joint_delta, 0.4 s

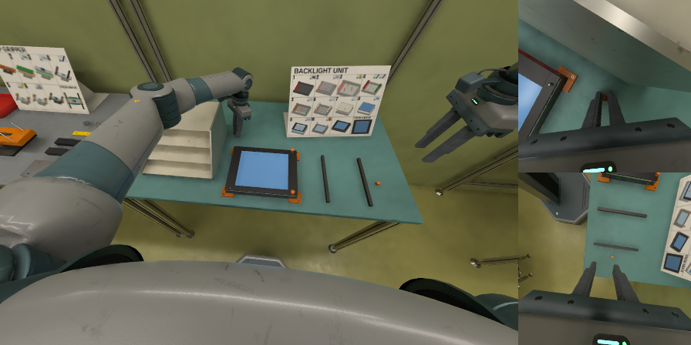R joints 109 73 -98 120 -80 96 -43, 474 -420 268, 0 0 -100, 100 0 0, 40. L joints 78 14 -94 51 82 -89 -13, 736 178 17, -13 16 -98, 77 63 0, 14. Torso joints 775. Base. Head 6 57. Camera 126 5 636, 53 6 -84, 10 -100 0

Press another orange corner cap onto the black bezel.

L514507506517505484507494 E499499
